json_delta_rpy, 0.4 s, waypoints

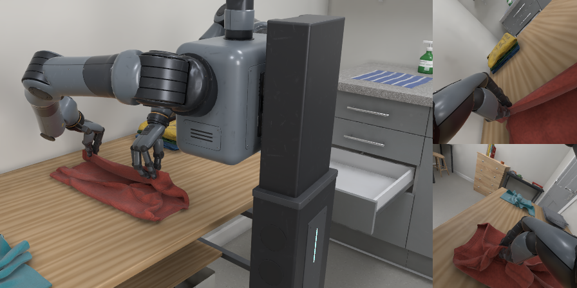R 316 -5 864, -22 5 -97, 12 99 2, 0, tips 15 39 124, 24 53 126, 6 58 124, -13 51 120. L 635 -71 833, 18 -11 -98, -6 99 -12, 0, tips 11 -36 124, 23 -47 124, 6 -52 127, -13 -48 121. Base. Camera -498 900 1394, 52 -78 -34, -83 -56 2

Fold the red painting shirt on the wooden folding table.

{"right": {"position": {"x": 0.7, "y": 5.6, "z": -4.6}, "rotation": {"roll": 0.1, "pitch": -0.1, "yaw": -0.1}, "thumb": {"thumb_x": 4.0, "thumb_y": 21.9, "thumb_z": -8.9}, "index": {"index_x": -1.0, "index_y": -16.5, "index_z": -7.1}, "middle": {"middle_x": 0.0, "middle_y": -3.0, "middle_z": -1.2}, "ring": {"ring_x": 0.2, "ring_y": -0.2, "ring_z": -0.1}}, "left": {"position": {"x": 0.4, "y": 2.7, "z": -2.4}, "rotation": {"roll": -0.5, "pitch": 0.0, "yaw": 0.0}, "thumb": {"thumb_x": 8.0, "thumb_y": -25.4, "thumb_z": -9.1}, "index": {"index_x": -1.0, "index_y": 10.6, "index_z": -4.8}, "middle": {"middle_x": 0.0, "middle_y": 11.6, "middle_z": -5.8}, "ring": {"ring_x": 0.4, "ring_y": -0.7, "ring_z": -0.1}}}
